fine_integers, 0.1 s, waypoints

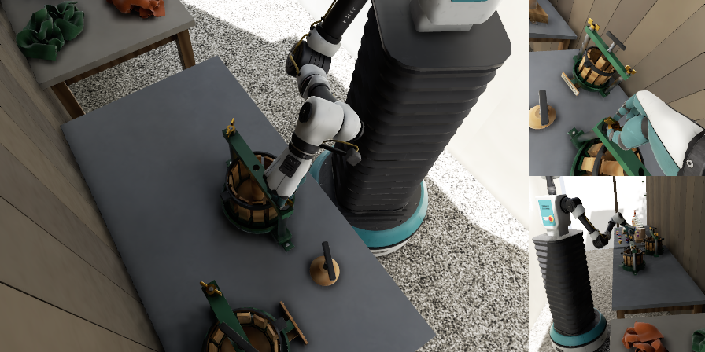R 436 -424 249, 1 -5 -100, 77 -64 4, 7, tips 15 31 124, 15 63 125, 7 45 65, -10 42 59, -21 41 53. Base. Camera 846 -474 1104, -48 0 -87, 2 100 -1
43650,-42381,24896,27975,13114,-217,732,1535,3130,12437,1520,6270,12545,681,4455,6489,-973,4195,5853,-2110,4062,5300,0,0,0

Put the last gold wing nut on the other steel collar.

43650,-42381,24496,27957,13098,-188,0,1561,3698,12304,1576,5685,12401,677,4464,6515,-983,4193,5850,-2076,4063,5311,-3,-15,0
